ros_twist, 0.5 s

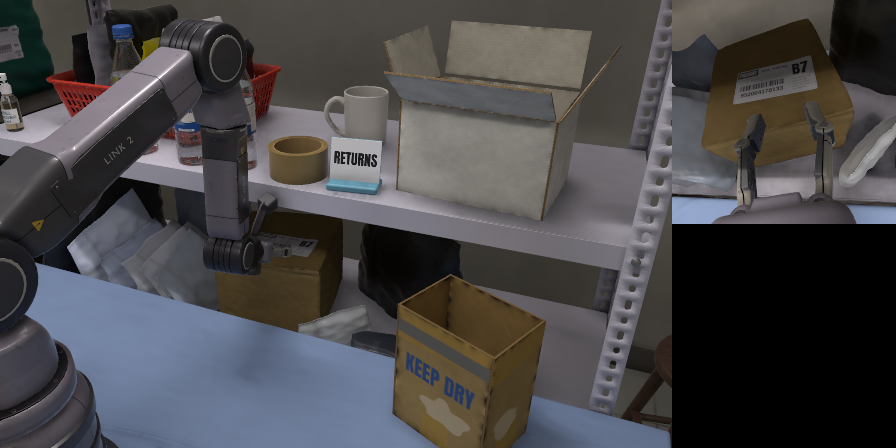R 384 334 112, 51 73 -46, 81 -58 -1, 40. Camera 144 -581 640, 33 83 -45, 93 -37 0

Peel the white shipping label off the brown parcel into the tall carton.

twist: {linear: {x: 0.149, y: 0.099, z: -0.045}, angular: {x: 0.42, y: -0.17, z: 0.45}}
gripper: {position: 0.040}
